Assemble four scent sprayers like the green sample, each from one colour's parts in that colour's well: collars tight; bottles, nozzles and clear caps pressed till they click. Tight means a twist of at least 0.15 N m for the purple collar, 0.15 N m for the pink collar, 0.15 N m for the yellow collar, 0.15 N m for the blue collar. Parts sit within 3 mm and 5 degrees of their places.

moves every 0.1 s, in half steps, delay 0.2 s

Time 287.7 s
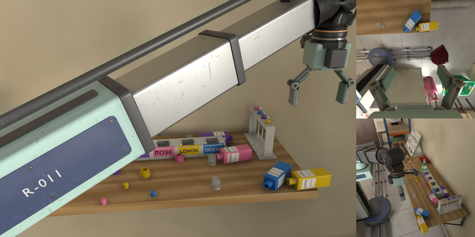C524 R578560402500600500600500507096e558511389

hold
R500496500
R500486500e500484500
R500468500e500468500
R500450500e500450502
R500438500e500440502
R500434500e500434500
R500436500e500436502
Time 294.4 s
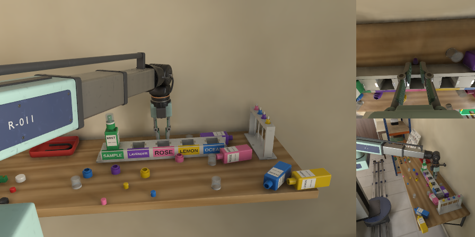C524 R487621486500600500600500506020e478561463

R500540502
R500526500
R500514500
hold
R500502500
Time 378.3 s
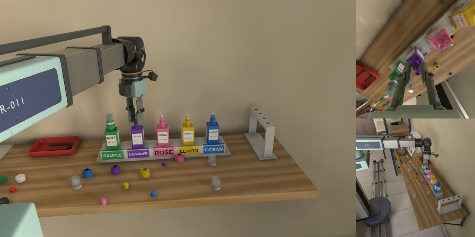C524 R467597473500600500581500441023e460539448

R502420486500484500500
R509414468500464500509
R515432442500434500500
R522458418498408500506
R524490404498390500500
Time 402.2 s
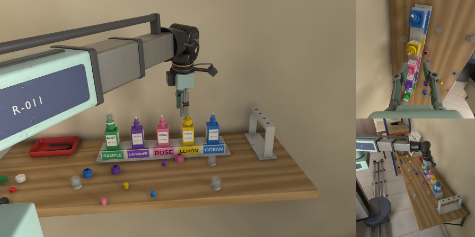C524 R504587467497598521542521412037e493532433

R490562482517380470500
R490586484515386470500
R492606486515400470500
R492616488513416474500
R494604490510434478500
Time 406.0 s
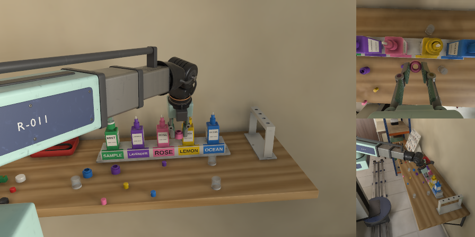C524 R501602462495594534599500514027e491549422

R459402531
R437440551
R425478561
R439516549
R465536527
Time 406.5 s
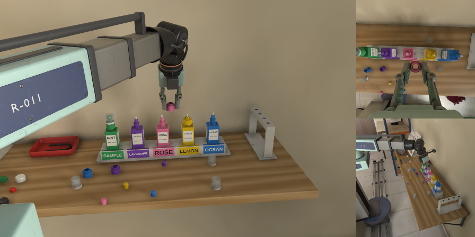C524 R494582468495594534599500514027e486530425

R488536508
R498526502
hold
R500504500
hold
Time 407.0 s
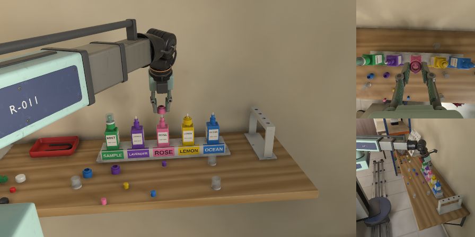C524 R488587473495594534599500514027e480534431

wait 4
R500518500
R502532500498500502500
R502540500
R502534500
R500526500
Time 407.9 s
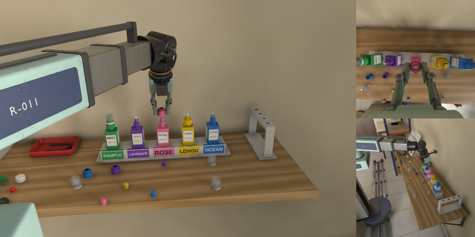C524 R488591473495594533599501514027e480538431

R500520500
R500512500
hold
hold
hold
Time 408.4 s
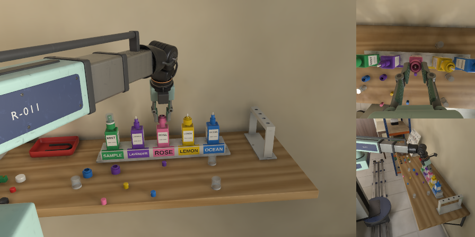C524 R488596473494594533599501514027e480541431

R500502500
R498504500502500498500
R498506500
R498506500
R500506500
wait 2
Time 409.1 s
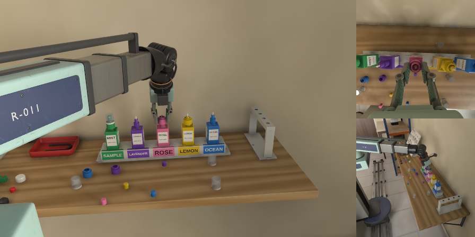C524 R488597473495594534599500514027e480542431

R500502500500500500510
hold
hold
hold
hold
hold
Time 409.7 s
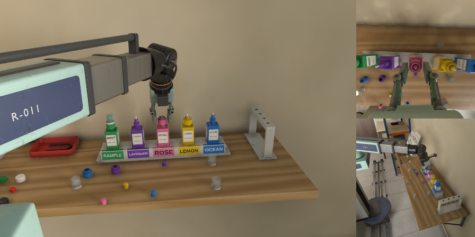C524 R488597473495594534599500514038e480542431

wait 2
R500500500498482492500
R500500500494460484500
R500500502492430476500
R500500502491410470500
R500500502489396468500
R500500502489390468500
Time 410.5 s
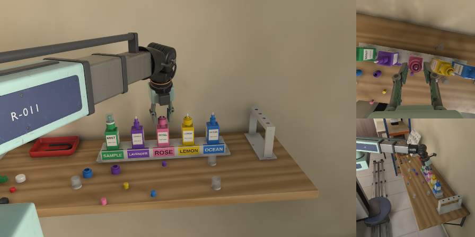C524 R488597473496595531594493533038e479542432

R500500504487386472500
R500500502487386474500
R500500502486386476500
R500500502486386480500
R498500502486384482500
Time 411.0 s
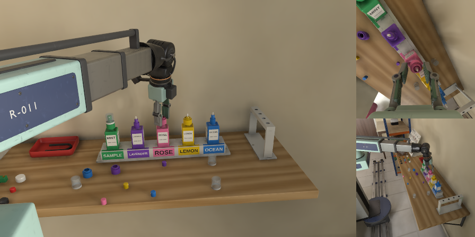C524 R488597473497598518531483593038e479540441

R500502504484384486500
R498502502484384488500
R500500502486390492500
R500500502488408494500
R500500502490432496500
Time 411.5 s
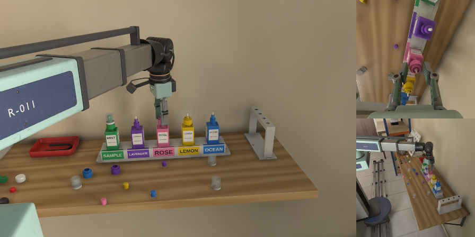C524 R488597474499600507456493590038e479540447

R500500502494458498500
R500500500496478500500
hold
R500500500500498500500
hold
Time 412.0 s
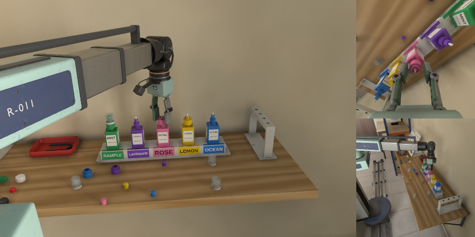C524 R488597474500600500419500558038e478539451

hold
R500500500500500500462
hold
hold
hold
hold
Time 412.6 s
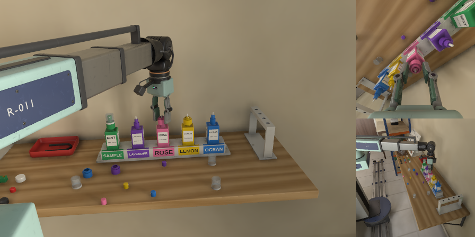C524 R488597474500600500419500558028e478539451

hold
R500500500500550500500
R500502500500600500500
R500502500500640500500
R500502500500650500500
R500502500500652500500
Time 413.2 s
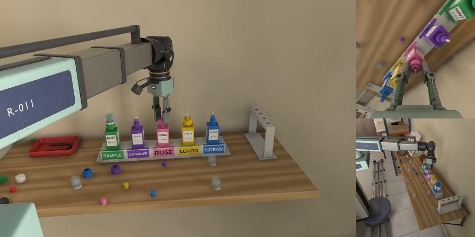C524 R488597474500600500434500575028e478539451

R500502500500652500500
R500502500500652500500
R500502500500652500500
R500504500500654500500
R500504500500654500500
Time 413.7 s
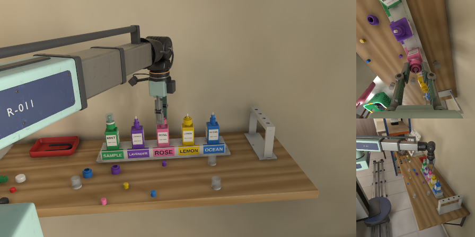C524 R488597474500600500548500588028e478540451

R500504500500654500500
R500504500500652500500
R500504500500652500500
R500504500500652500500
R500504500500654500500
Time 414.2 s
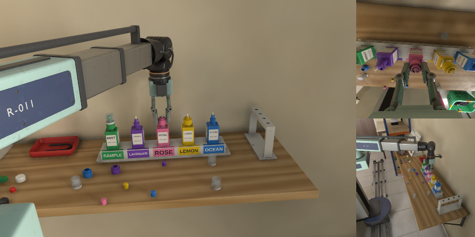C524 R488597474500600500600500495028e478540451

R500504500500654500500
R500504500500654500500
R500504500500652500500
R500504500500652500500
R500504500500652500500
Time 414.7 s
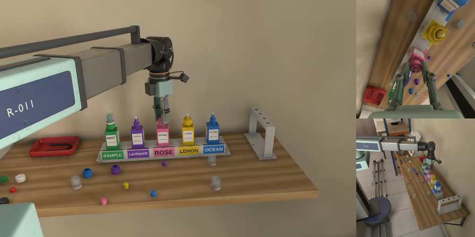C524 R488598474500600500539500408028e478540451

R500504500500654500500
R500504500500654500500
R500504500500652500500
R500504500500652500500
R500504500500652500500
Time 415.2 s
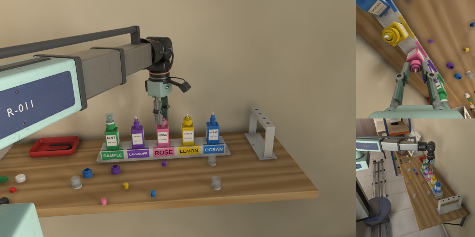C524 R488598474500600500434500425028e478540451

R500504500500646500500
R500504500500604500500
hold
R500502500500518500500
hold
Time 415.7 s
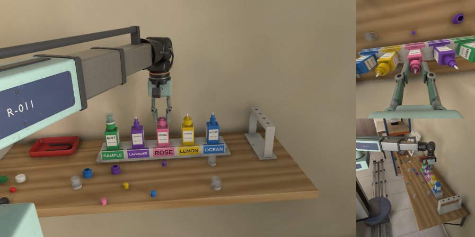C524 R488598474500600500401500513028e478540451

hold
R500502500500500500510
R500502500500498500509
hold
hold
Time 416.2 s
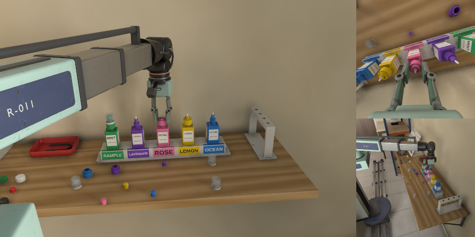C524 R488598474500600500401500517028e478540451

R500500500500492500500
R500500500500450500500
R500500500500402500500
R500500500500366500500
R500500500500352500500
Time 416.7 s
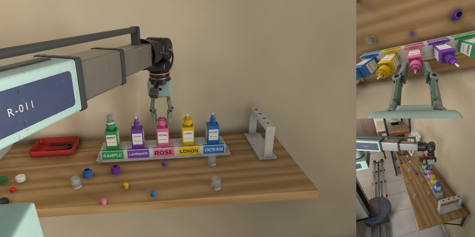C524 R488598474500600500400500493037e478540451

R500500500500348500500
R500500500500348500500
R500500500500348500500
R500500500500348500500
R500500500500346500500
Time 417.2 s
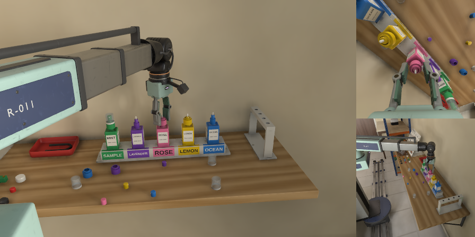C524 R488598474500600500451500413037e478540451

R500500500498346500500
R500500500498346500500
R500500500500348500500
R500500500500348500500
R500500500500348500500
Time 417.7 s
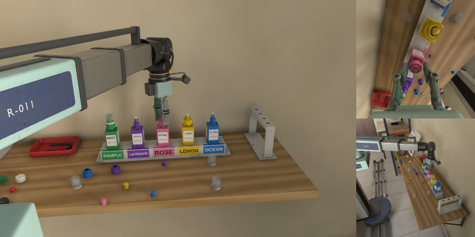C524 R488598474500600500566500425037e478540451

R500500500500346500500
R500500500500346500500
R500498500500348500500
R500498500500348500500
R500500500500348500500
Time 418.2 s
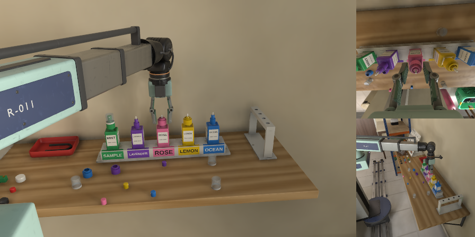C524 R488598474500600500596500527037e478540451

R500500500500346500500
R500500500500348500500
R500500500500348500500
R500500500500348500500
R500500500500346500500
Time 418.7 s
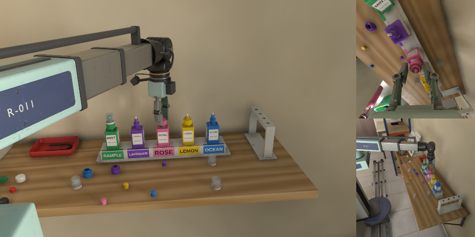C524 R488598474500600500529500596037e478540451

R500500500500346500500
R500500500500356500463
R500500500500398500500
R500500500500446500500
hold
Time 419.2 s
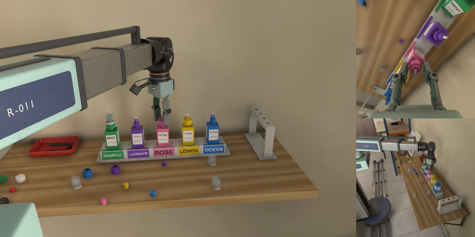C524 R488598474500600500424500565028e478540451

R500500500500504500500
R500500500500548500500
R500500500500598500500
R500502500500634500500
R500502500500648500500
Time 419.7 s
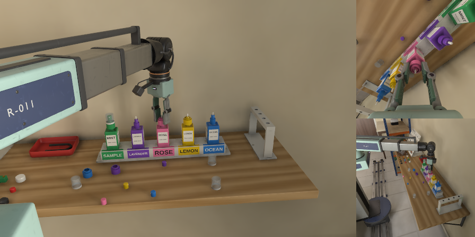C524 R488598474500600500434500575028e478540451

R500502500500652500500
R500502500500654500500
R500502500500654500500
R500502500500652500500
R500502500500652500500
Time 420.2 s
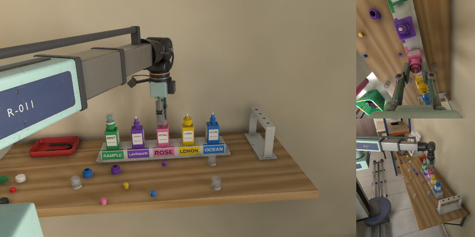C524 R488598474500600500538500593028e478540451

R500502500500652500500
R500504500500654500500
R500504500500654500500
R500504500500654500500
R500504500500652500500
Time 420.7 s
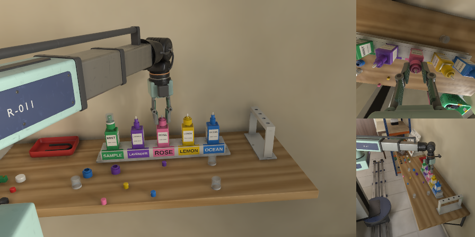C524 R488598474500600500598500518028e478540451

R500504500500652500500
R500504500498652500500
R500504500500654500500
R500504500500654500500
R500504500500654500500
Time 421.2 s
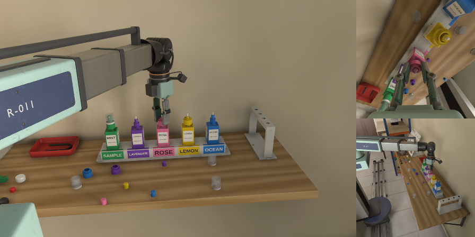C524 R488598474500600500549500413028e478540451

R500504500500652500500
R500504500500652500500
R500504500500652502500
R500504500500654502500
R500504500500654500500
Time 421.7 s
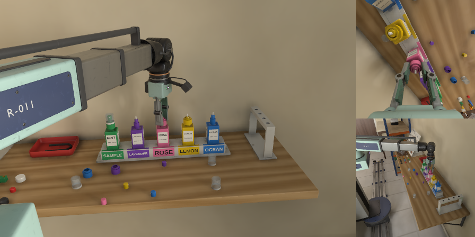C524 R488598474500600500443500418028e478541451

R500504500500654500500
R500504500500644500500
R500504500500602500500
R500504500500554500500
hold
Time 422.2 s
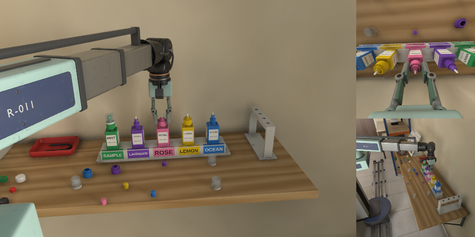C524 R488599474500600500400500508028e478541451

R500502500500504500500
hold
hold
R500502500500500500510
R500502500500500500509
hold
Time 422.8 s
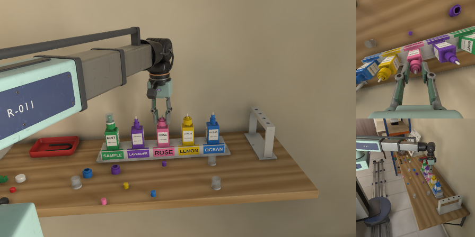C524 R488599474500600500401500517028e478541451

hold
R500500500500490500500
R500500500500448500500
R500500500500402500500
R500498500500366500500
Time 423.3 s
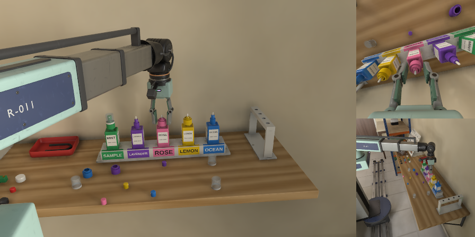C524 R488599474500600500401500516037e478541451

R500498500500352500500
R500498500500348500500
R500500500500356500463
R500500500500398500500
R500500500500444500500
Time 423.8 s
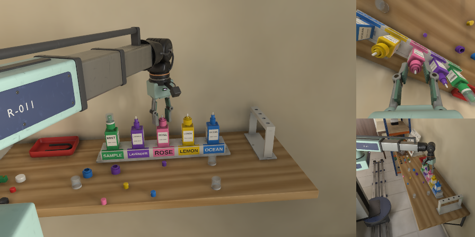C524 R488599474500600500425500434037e478541451

hold
hold
hold
R500500500500508500500
R500500500500540500500
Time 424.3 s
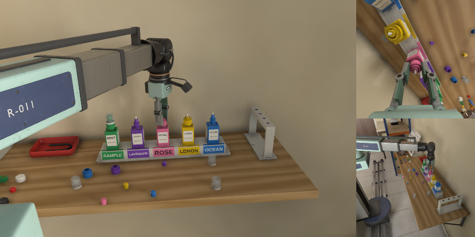C524 R488599474500600500462500407027e478541451

R500500500500578500500
R500502500500606500500
R500502500500616500500
R500502500500618500500
R500502500500614500500
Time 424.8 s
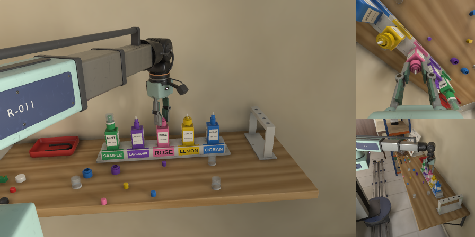C524 R488599474500600500426500432027e478541451

R500502500500582500500
hold
hold
hold
hold
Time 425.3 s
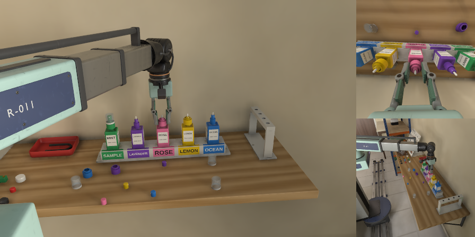C524 R488599474500600500401500487027e478541451

R500502500500512502500
R500502500500520502500
R500502500500520502500
hold
hold
